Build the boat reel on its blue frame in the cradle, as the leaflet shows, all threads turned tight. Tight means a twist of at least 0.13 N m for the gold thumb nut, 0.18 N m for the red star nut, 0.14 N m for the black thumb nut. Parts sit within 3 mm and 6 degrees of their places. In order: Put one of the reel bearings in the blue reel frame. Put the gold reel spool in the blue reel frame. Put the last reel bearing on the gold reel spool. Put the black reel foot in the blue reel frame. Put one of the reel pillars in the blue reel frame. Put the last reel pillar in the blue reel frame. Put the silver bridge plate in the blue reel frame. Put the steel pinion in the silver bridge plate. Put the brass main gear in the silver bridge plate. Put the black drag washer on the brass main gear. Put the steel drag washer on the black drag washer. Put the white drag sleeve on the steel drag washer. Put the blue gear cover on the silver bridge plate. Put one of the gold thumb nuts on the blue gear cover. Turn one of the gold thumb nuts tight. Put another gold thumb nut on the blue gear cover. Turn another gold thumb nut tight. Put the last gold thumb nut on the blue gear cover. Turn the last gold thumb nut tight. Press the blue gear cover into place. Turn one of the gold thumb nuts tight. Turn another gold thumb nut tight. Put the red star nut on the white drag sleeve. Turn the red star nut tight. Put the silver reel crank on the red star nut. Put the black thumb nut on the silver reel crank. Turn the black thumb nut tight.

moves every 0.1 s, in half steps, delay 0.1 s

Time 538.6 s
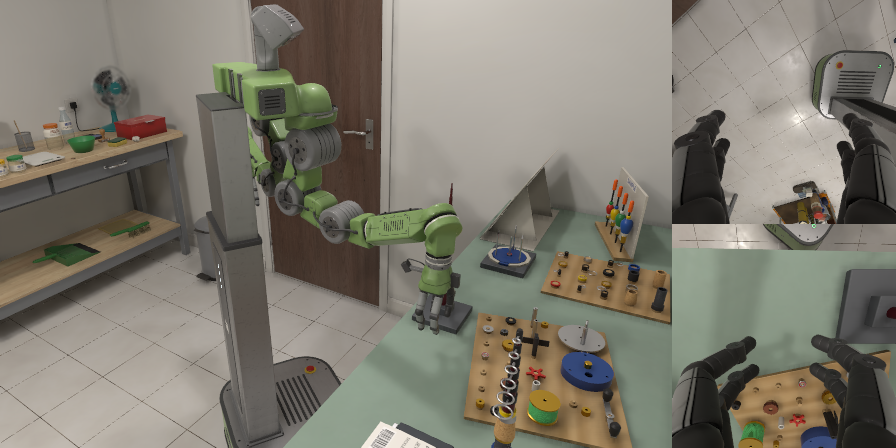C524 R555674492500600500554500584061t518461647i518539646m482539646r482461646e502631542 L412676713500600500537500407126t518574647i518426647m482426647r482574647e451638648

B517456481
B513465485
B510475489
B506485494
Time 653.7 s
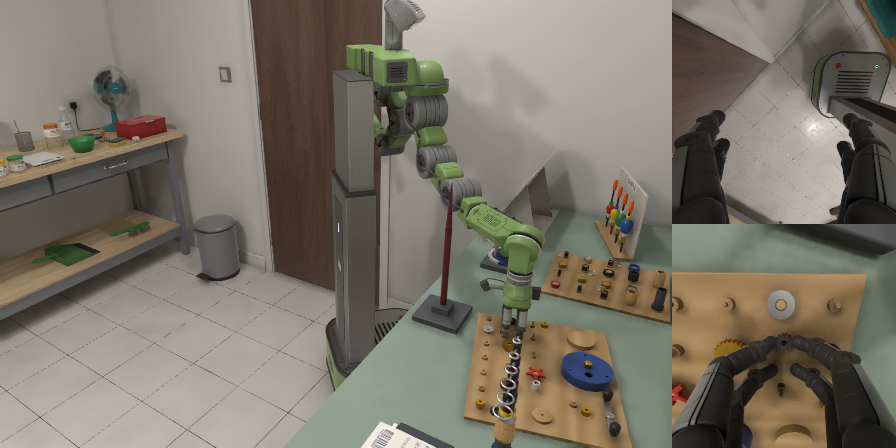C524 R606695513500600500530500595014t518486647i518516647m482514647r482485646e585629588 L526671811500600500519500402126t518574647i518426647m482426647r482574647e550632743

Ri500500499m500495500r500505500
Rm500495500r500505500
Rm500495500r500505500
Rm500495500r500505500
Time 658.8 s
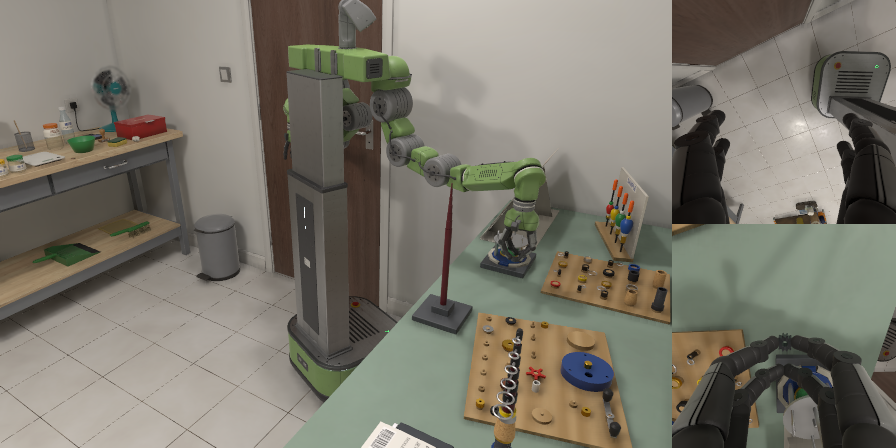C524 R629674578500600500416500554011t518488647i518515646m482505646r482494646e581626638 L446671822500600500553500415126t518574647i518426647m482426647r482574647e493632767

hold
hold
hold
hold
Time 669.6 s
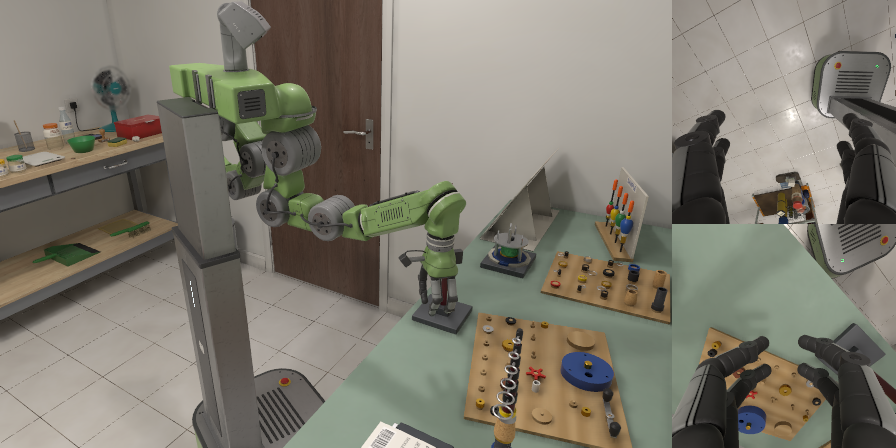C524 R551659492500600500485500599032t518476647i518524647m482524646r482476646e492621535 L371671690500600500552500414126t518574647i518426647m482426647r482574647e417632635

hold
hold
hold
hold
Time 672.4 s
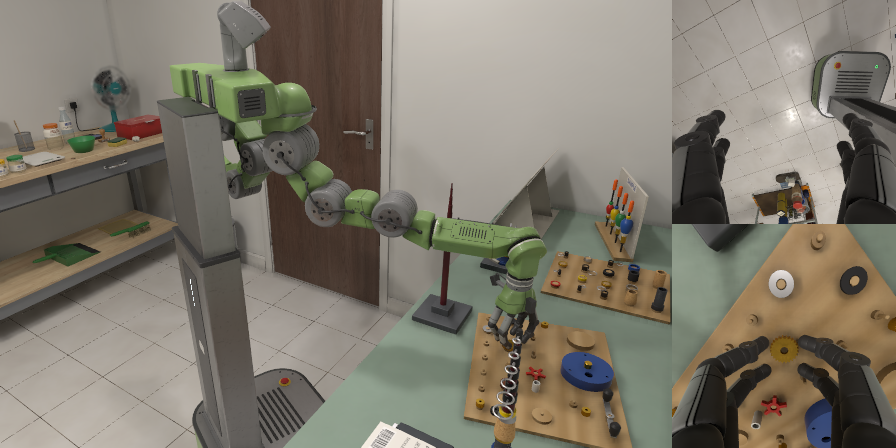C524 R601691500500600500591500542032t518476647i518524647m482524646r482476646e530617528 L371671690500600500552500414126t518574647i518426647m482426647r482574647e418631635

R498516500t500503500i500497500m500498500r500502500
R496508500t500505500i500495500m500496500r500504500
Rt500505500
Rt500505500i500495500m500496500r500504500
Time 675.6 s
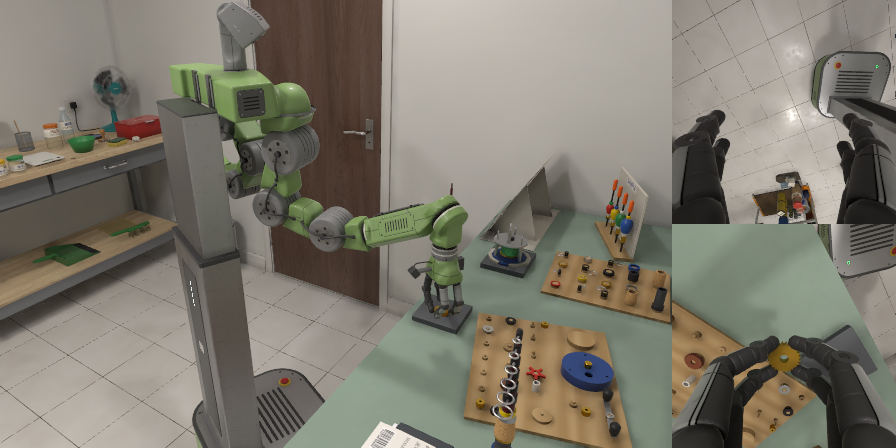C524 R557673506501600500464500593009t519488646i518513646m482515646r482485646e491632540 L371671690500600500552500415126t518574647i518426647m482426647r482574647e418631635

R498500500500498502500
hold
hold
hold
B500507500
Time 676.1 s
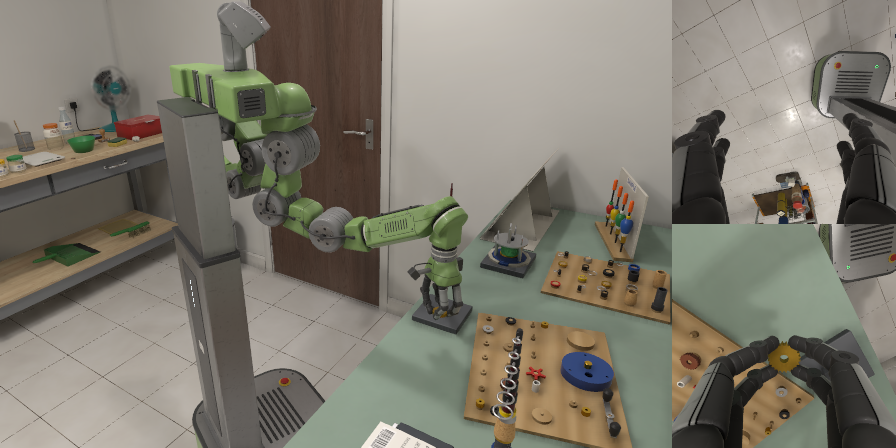C524 R557673506500600500463500593009t519488646i518513646m482515646r482485646e491632540 L371671690500600500552500415126t518574647i518426647m482426647r482574647e418631635

B499518500
B498532500
B498544500
Ri501494498m501492497r501509497 B498553500
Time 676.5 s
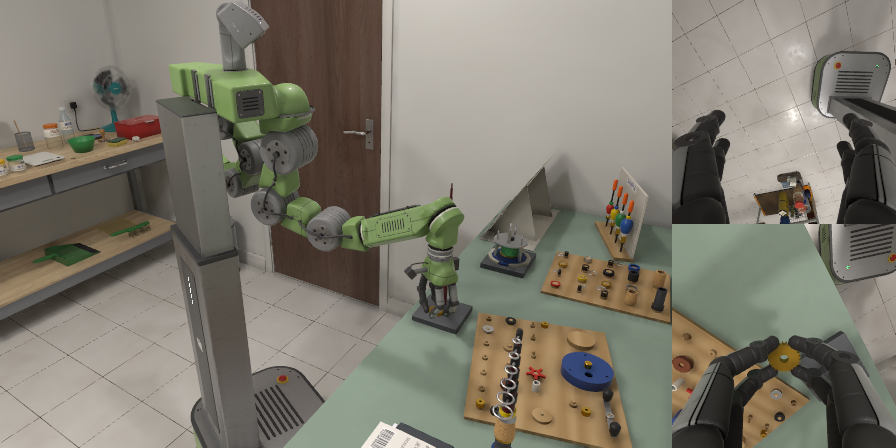C524 R554674510500600500463499593009t519488646i518513646m482515646r482485646e487632546 L368670695499600501552501415126t518574647i518426647m482426647r482574647e414631640

B497560500
B497563499
B497562499
B497558500
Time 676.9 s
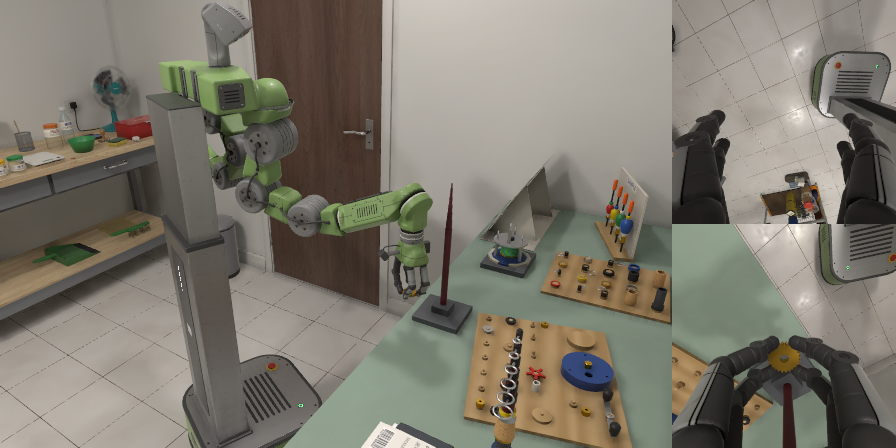C524 R539673532500600500463500593009t519488646i518513646m482515646r482485646e474632566 L353671716500600500552500414126t518574647i518426647m482426647r482574647e401631660

Rt500503499i501495498m501493498r501507497 B497552500
Rt500502499i501496499m501495498r501506498 B498544500
Ri501496499m501495498r501506498 B499533500
Rt499503499i501495499m501494498r501507498 B499520500
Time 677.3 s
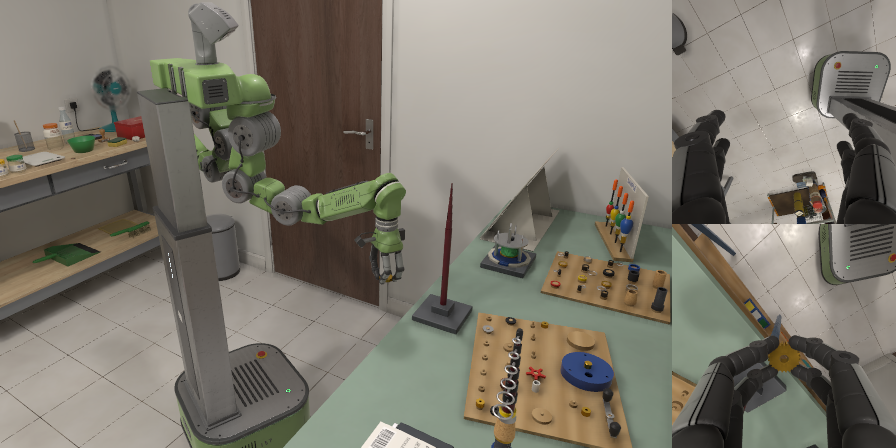C524 R526673550500600500463501593010t519488646i518513646m482516646r482485646e461632584 L341671735500600500552500414126t518574647i518426647m482426647r482574647e388631678

Rt499504498i501493497m501492497r501508497 B501508500
Ri501493497m501491497r501509497 B506500500
Ri501493497m501491497r501509496 B514497501
Ri501494498m501491497r501509497 B523496502
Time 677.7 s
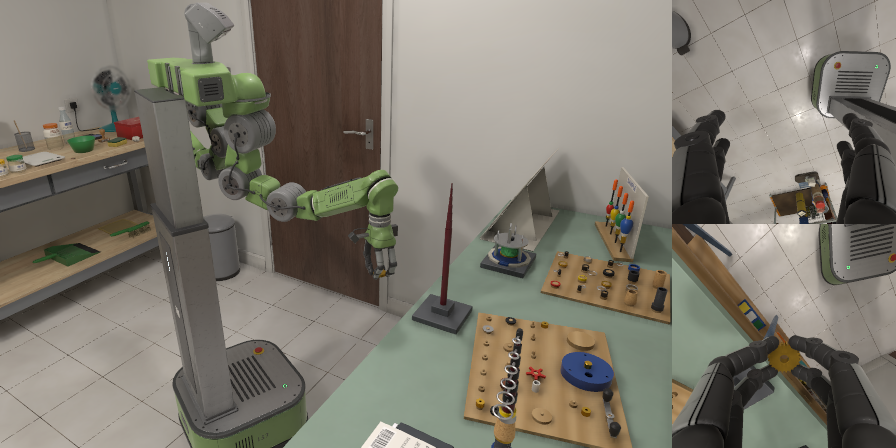C524 R525673554500600500463500593009t518487646i518513646m482515646r482485646e461632589 L339671739500600500552500414126t518574647i518426647m482426647r482574647e388631684

Ri501494498m501492497r501509497 B532495504
B540495504
B547494505
B552493505
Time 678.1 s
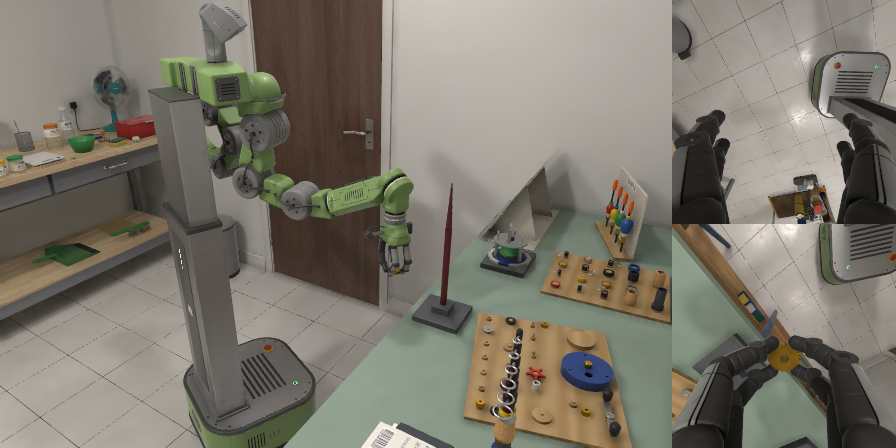C524 R536673560500600500462500593009t518487646i518513646m482515646r482485646e471632594 L349671743500600500552500415126t518574647i518426647m482426647r482574647e397631688

B557492506
B561492506
B564491506
B565491506
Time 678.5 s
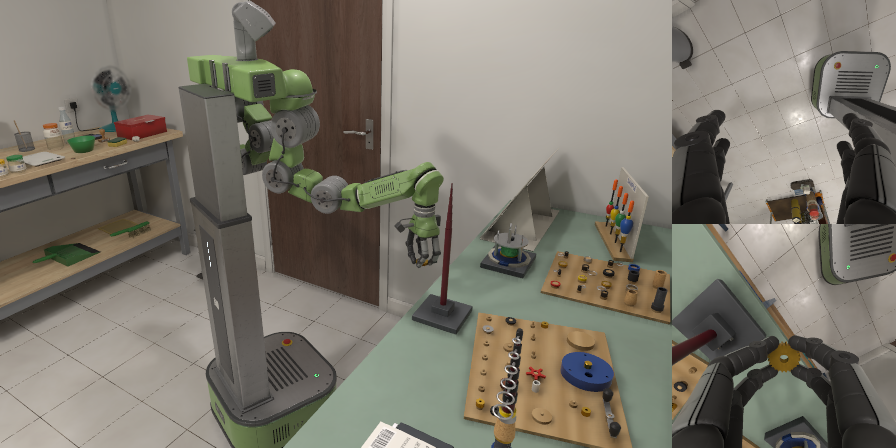C524 R559673572500600500461500592009t518487646i518513646m482515646r482485646e493632605 L369671752500600500554500416126t518574647i518426647m482426647r482574647e418631697

B564491506
B563491506
B560491506
B556492506
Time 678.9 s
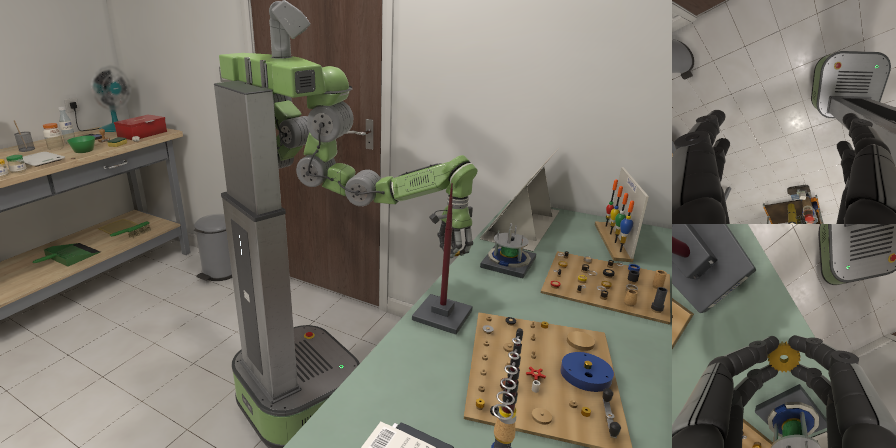C524 R589673587500600500459500591009t518487646i518513646m482515646r482485646e525632620 L395671764500600500556500417126t518574647i518426647m482426647r482574647e447631711

B551493505
B545494504
Ri501494498m501492497r501509497 B538495504
Ri501494498m501492497r501509497 B530496503
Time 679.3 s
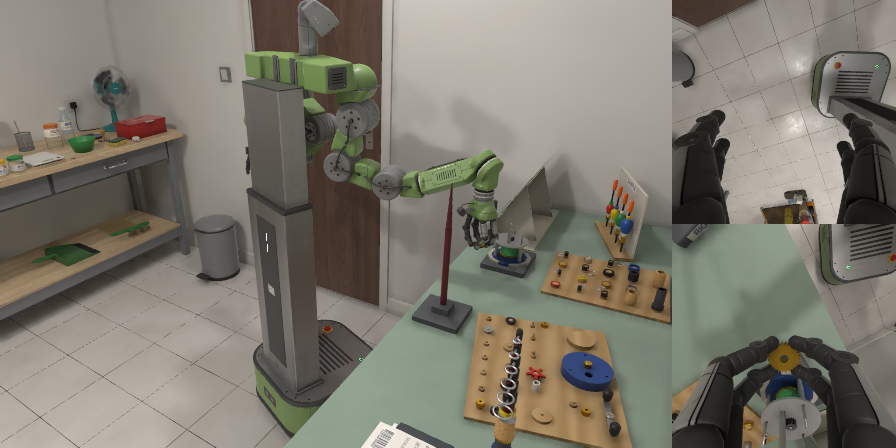C524 R609674598500600500457500591009t518487646i518513646m482515646r482485646e543632630 L413671772500600500557500418126t518574647i518426647m482426647r482574647e464631720

Ri501494498m501492497r501509497 B522497502
Ri501494498m501492497r501509497 B512498501
Ri501493498m501492497r501509497
Ri501493498m501492497r501509497
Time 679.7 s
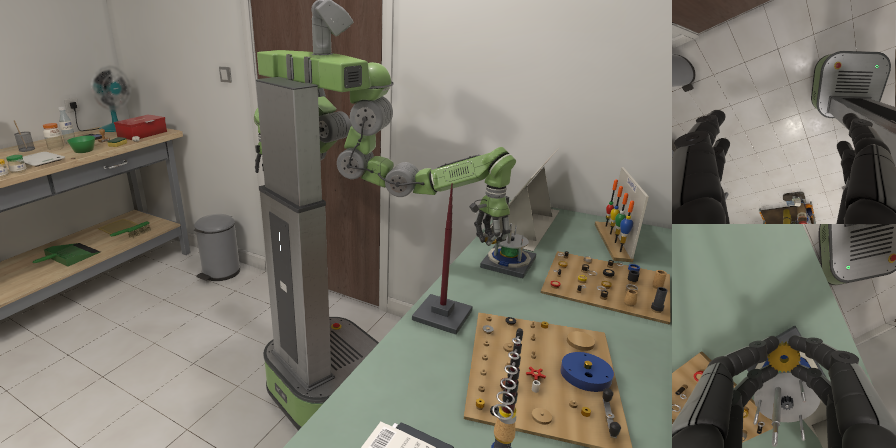C524 R616674603500600500457500590009t518487646i518513646m482515646r482485646e548632633 L419671775500600500557500418126t518574647i518426647m482426647r482574647e469631723

Ri501493498m501492497r501509497
Ri501493497m501492497r501509496
Ri501493497m501492497r501509496
Ri501493497m501492497r501509496
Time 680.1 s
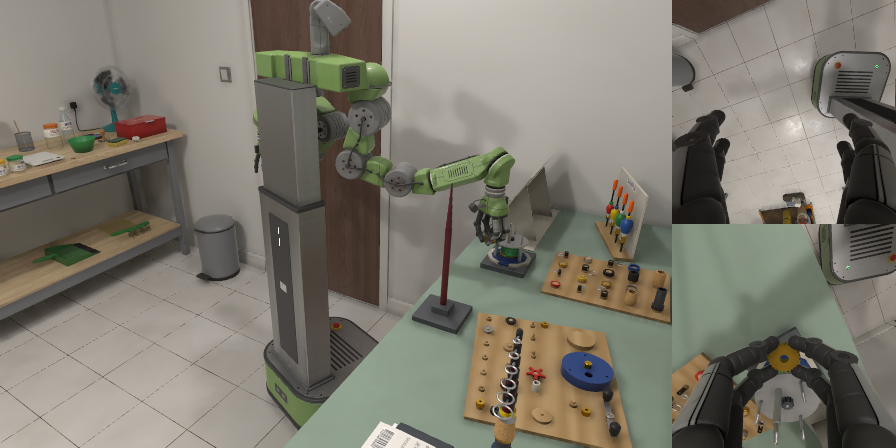C524 R615673602500600500457500590009t518487646i518513646m482515646r482485645e548632633 L418671775500600500557500418126t518574647i518426647m482426647r482574647e469631722

Ri501494498m501492497r501509497
Ri501494498m501491497r501509497
Ri501494497m501491497r501509497
Ri501493497m501491497r501509497
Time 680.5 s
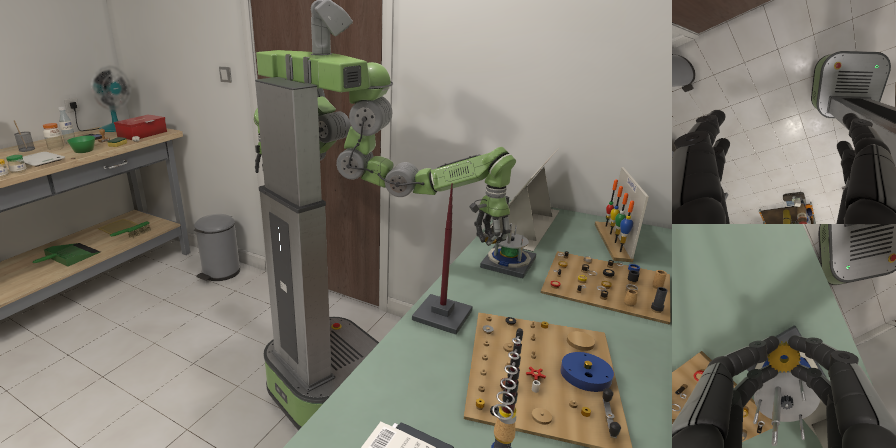C524 R616673603500600500457500590009t518487646i518513646m482515646r482485645e548632633 L419671775500600500557500418126t518574647i518426647m482426647r482574647e469631722

Ri501493497m501492497r501509497
Ri501494498m501492497r501509497
R500496500i501494498m501492497r501509497
R506458503500512500500i501494498m501492497r501509497
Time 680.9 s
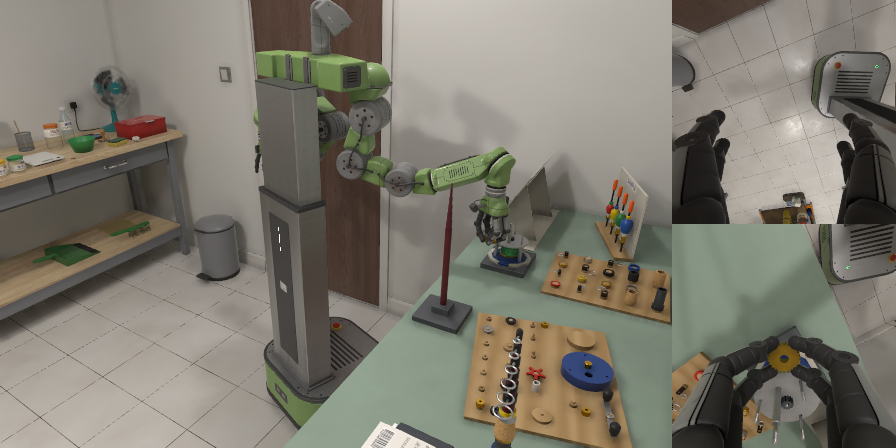C524 R616673603500600500457500590009t518487646i518513646m482515646r482485645e548632633 L419671775500600500557500418126t518574647i518426647m482426647r482574647e469631722

R514410505500528500500i502493498m501492497r501509497
R531398509500556500500i502493498m502492497r502509497e537432492
R547418515500584500500i502493498m502492497r502509497
R559454518500602500500i502493497m502492497r502509497e551456493
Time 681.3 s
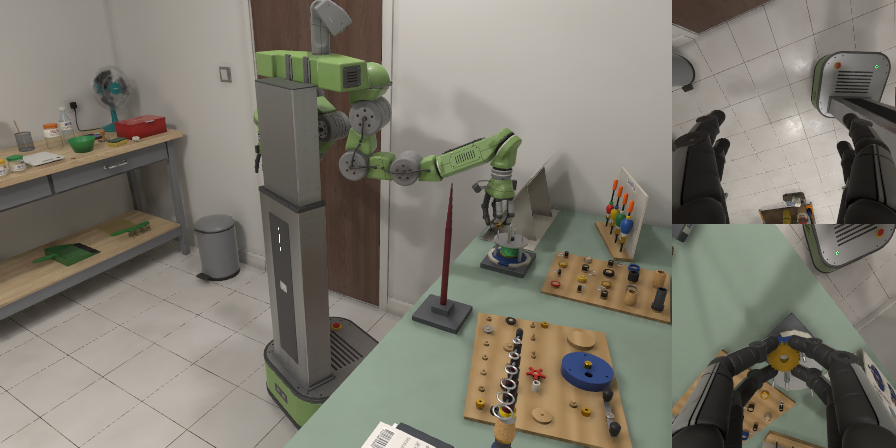C524 R622656604500600500493500600009t518487646i518513646m482515646r482485645e555619631 L418671775500600500557500418126t518574647i518426647m482426647r482574647e469631722

R559484516500606500500i502493497m502492497r502509497
R547508513500584500500i502493497m502492497r502509497
R529520509500556498500i502494498m502492497r502509497
R514522505500530498500i502494498m502492497r502509497
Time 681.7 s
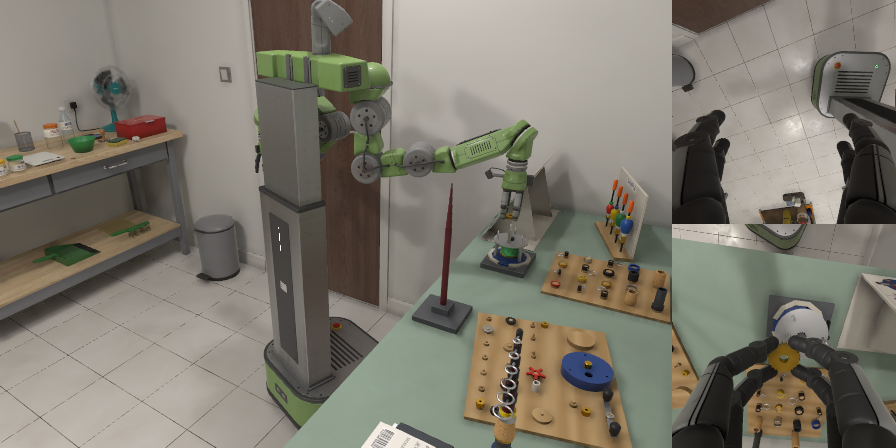C524 R632655607499600500547501588009t518487646i518513646m482515646r482485646e562615631 L419671775500600500557500418126t518574647i518426647m482426647r482574647e469631722

R502514502t500503499i502495498m502493497r502508497
Ri502497499m502495498r501506498
Ri502497499m502495498r501506498
Ri502496499m502495498r501506498
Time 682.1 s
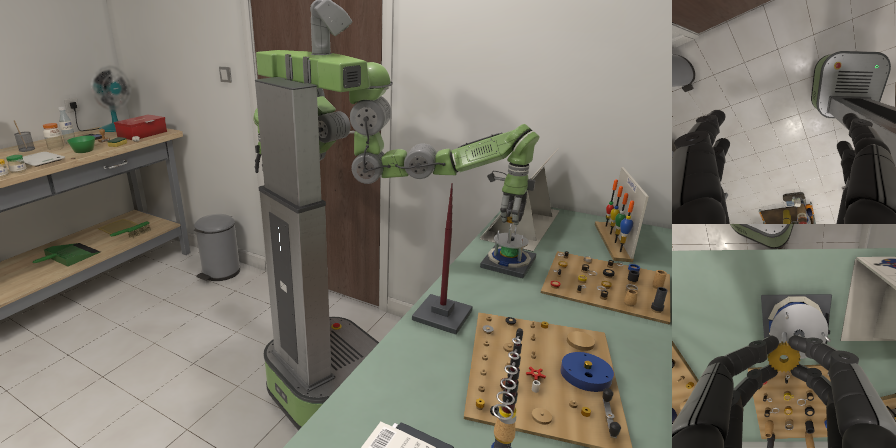C524 R633658608500600500555500584010t519487646i518513646m482515646r482485646e563616631 L419671775500600500557500418126t518574647i518426647m482426647r482574647e469631722

Ri502496498m502494498r501506498
R498500500i502495498m502494498r501506498
R496502500i502495498m502494498r501506498
R496506502i502496499m502494498r501506498
R496514502i502496499m502494498r501506498
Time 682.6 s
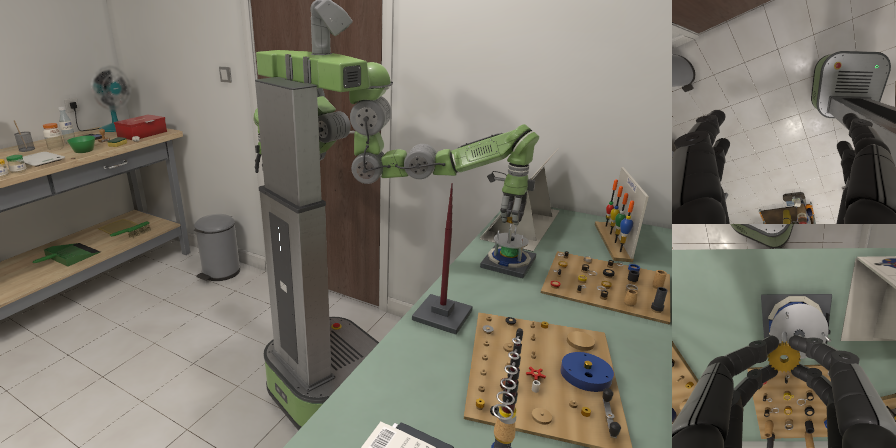C524 R633659608500600500555500584010t519487646i518513646m482516646r482485646e562617631 L419671775500600500557500418126t518574647i518426647m482426647r482574647e469631722

R496520502i502496499m502494498r501506498
R498524502i502495498m502494498r501506498
R498524500500500498500i502495498m502494498r501506498
R498520500i502495498m502494498r501506498
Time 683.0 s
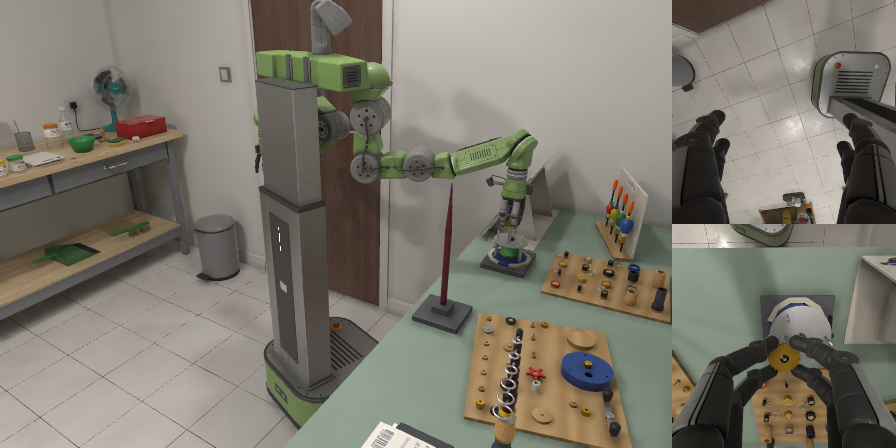C524 R632662608500600500555500584010t519487646i518514646m482516646r482485646e562619631 L419671775500600500557500418126t518574647i518426647m482426647r482574647e469631722

R498512500i502496499m502494498r501506498
R498506502i502496499m502494498r501506498
Ri502496499m502494498r501506498
Ri502495498m502494498r501506498
